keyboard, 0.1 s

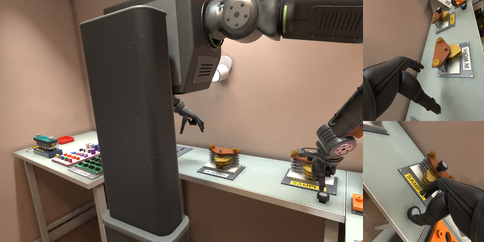R 408 365 637, 1 100 0, 36 0 93, 48, tips 12 9 104, 20 70 105, 6 70 105, -8 34 55, -18 33 50. L 29 260 1004, 0 100 1, -100 0 -6, 81, tips 13 10 103, 20 -89 104, 5 -90 105, -8 -34 56, -18 -33 50. Base. Camera 425, -2 20 98, 100 8 0

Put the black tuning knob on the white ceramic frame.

-
